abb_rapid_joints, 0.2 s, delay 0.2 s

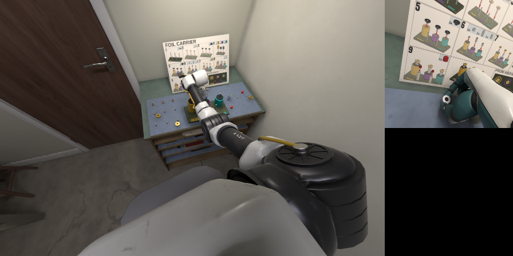R joints 42 7 49 -1 -51 32, 673 -308 41, 12 21 -97, 87 -50 0, 5, tips 15 31 124, 16 59 125, 7 43 69, -10 40 61, -21 40 55. Torso joints 404. Base. Camera 59 -33 672, 47 -22 -86, -42 -91 0
MoveAbsJ [42.0,6.7,48.6,-1.3,-51.4,32.5], vmax, fine, tool0;
g_MoveTo 4.7;
Set_thumb [15.1,31.4,124.2];
Set_index [15.9,58.9,125.1];
Set_middle [6.8,43.4,69.1];
Set_ring [-9.6,39.9,60.8];
Set_little [-20.5,39.7,54.6];
Set_torso [404.5];
Set_base [0.0,0.0,0.0];

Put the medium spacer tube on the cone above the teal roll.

MoveAbsJ [41.8,6.9,50.7,-1.1,-53.3,32.3], vmax, fine, tool0;
g_MoveTo 0.0;
Set_thumb [16.8,42.2,121.2];
Set_index [17.0,48.7,122.0];
Set_middle [6.8,43.5,64.3];
Set_ring [-9.5,40.8,57.2];
Set_little [-20.9,40.5,51.5];
